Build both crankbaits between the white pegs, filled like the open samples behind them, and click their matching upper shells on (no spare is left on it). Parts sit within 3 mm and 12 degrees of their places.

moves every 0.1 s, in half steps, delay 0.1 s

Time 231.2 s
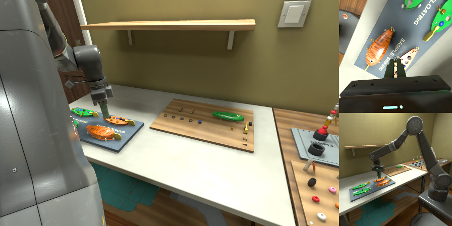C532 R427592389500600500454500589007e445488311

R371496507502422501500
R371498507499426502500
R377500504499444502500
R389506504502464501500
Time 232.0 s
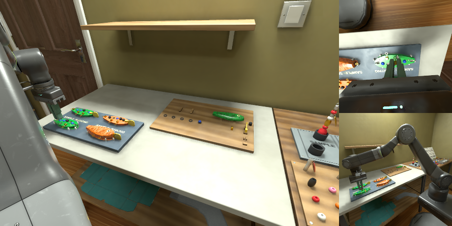C532 R382594392500600500407500538007e423501316

R499504497502500501500
hold
hold
hold
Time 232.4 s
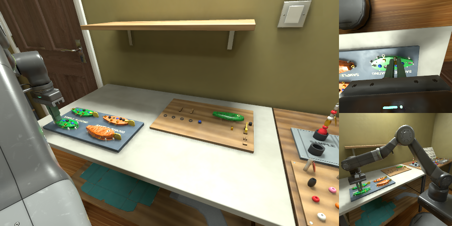C532 R382595392500600500407499538007e423501316

hold
hold
R503498499
R504498498
R504498498
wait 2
R501504498
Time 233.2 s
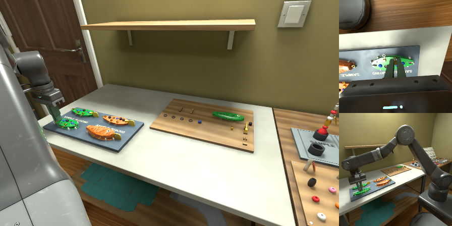C532 R382595392500600500407499538007e423501316

R501510498
R501510498
R501508498
R501508498
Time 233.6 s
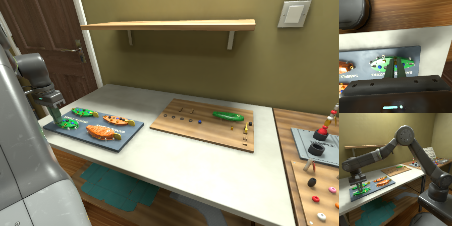C532 R382598392500600500407499538007e423501317

R501508498
hold
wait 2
R501500498
R501502498500500500510
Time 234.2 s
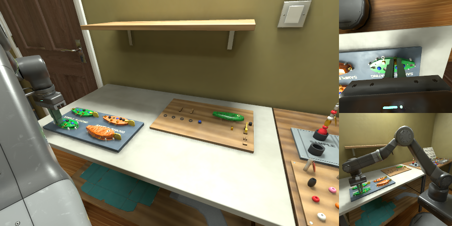C532 R382599392500600500407500538007e423502317

R501502498500500500507
hold
hold
hold
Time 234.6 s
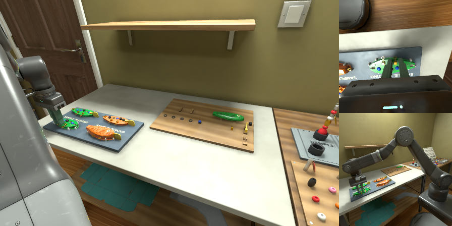C532 R382600392500600500407500538014e423502317

hold
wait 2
R501490498
R506482499500500500506
R528474496500502500500
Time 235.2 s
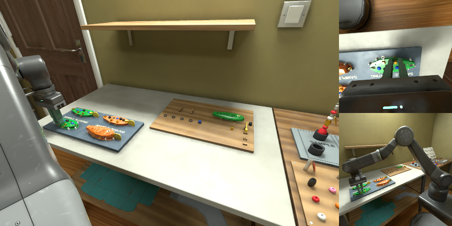C532 R382598392500600500407500538014e423501317

R556472493500508500500
R592476491500524500500
R620486489500540500500
R634494489500560500500
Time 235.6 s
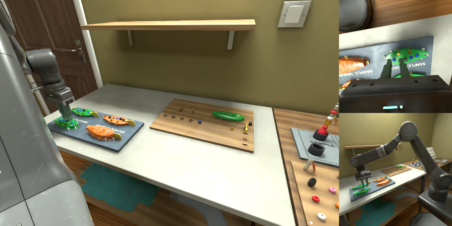C532 R401593390499600500416499554020e434493314

R637498488500574500500
R638498486501580498500
R638498486499582497500
R638500486498582499500
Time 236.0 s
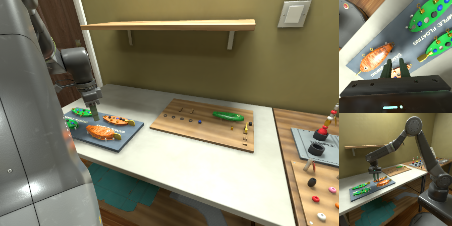C532 R431593388500600500460499592020e448486310

R638500489500582500500
R638498489501582498500
R638498486499582497500
R638500486500582500500
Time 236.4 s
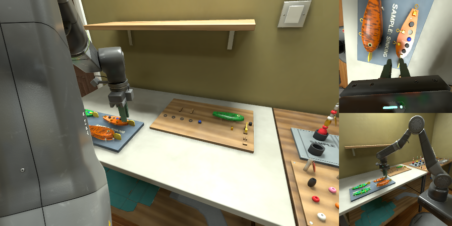C532 R462593386500600500522500597020e461483308

R638500486500582500500
R638498489498582499500
R638498489499582497500
R638500486499582497500
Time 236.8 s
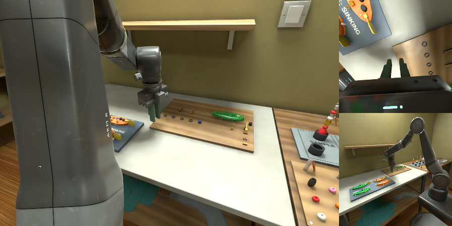C532 R492594383500600500576500565020e473483309

R638500486501582498500
R637500488501582498500
R637498488500582500500
R637498488500580500500
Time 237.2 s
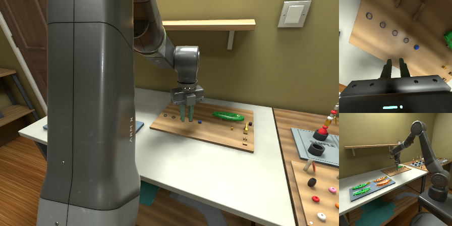C532 R522594381500600500600500508020e487485311

R637500488498574499500
R629504488499556497500
R620508489501538498500
R592512491501520498500
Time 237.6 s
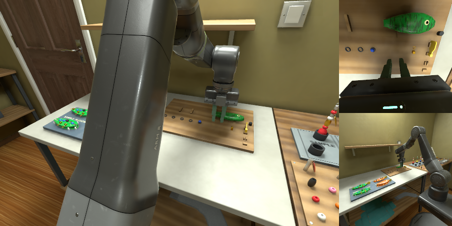C532 R551595379500600500593500464020e501491315

R560518495
R530516497501502498500
R510510499
hold
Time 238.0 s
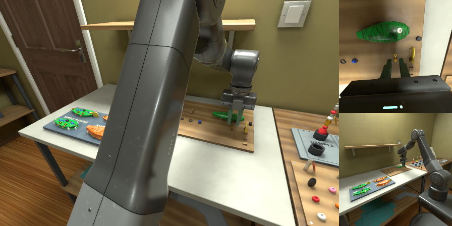C532 R560598378500600500592500460020e506494317

R497500498498498499500
R498498499
R498498499500500500500
R498500499
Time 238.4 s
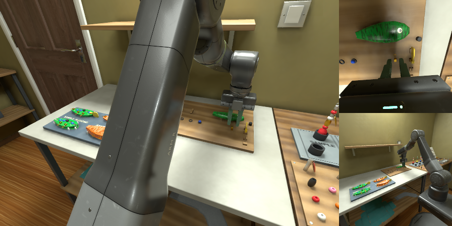C532 R560598378500600500592500461020e506495317

R498506499500502500500
R498512499500504500500
R499514497
R501514498
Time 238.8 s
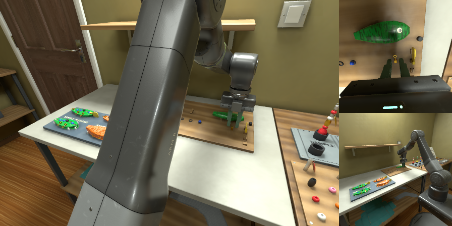C532 R560601378500600499591500459020e507495318

R500510500
R498506499
hold
hold
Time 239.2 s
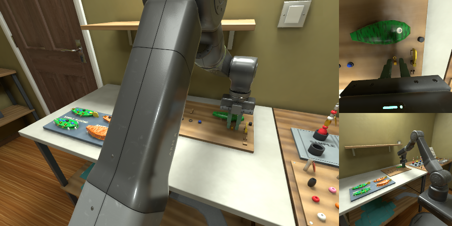C532 R560603378500600500591500459020e507496319

R498498499500500500480
hold
hold
hold
hold
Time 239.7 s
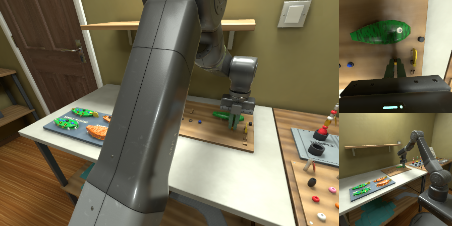C532 R560603378500600500591500459007e507496319

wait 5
R497500498
hold
hold
hold
R498488499
R493476500
R475466503500498500500
